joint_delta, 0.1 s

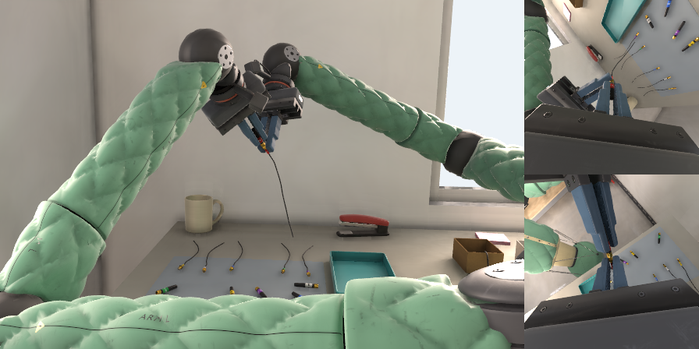R joints 94 33 -68 96 -52 91 -39, 704 0 1079, -35 52 -78, 90 40 -14, 7. L joints 76 35 -41 115 -86 84 -121, 693 33 1099, 21 -70 -68, 36 70 -61, 8. Torso joints 447. Camera -58 665 1202, 75 -64 -18, -65 -76 1

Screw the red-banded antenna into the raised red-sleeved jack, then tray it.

R497480498467538547485493 L497496504499500505269497
